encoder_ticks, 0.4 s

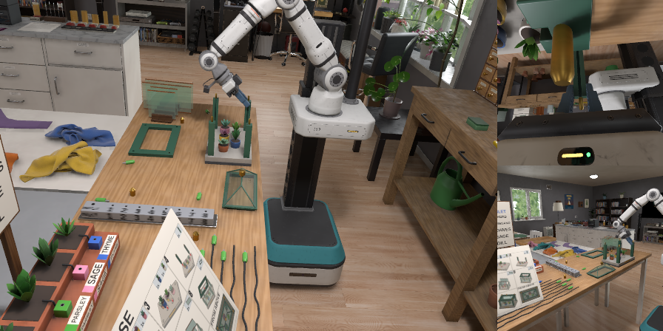R joints 74 34 103 11 87 11, 207 -355 152, 0 71 -71, -100 0 0, 21. Torso joints 534. Base. Camera 1712 -427 733, -86 6 -50, 2 100 8
2891,2433,3224,2177,3035,2172,21,534,0,0,2048

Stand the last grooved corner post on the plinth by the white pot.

2891,2432,3225,2177,3034,2172,32,534,0,0,2048
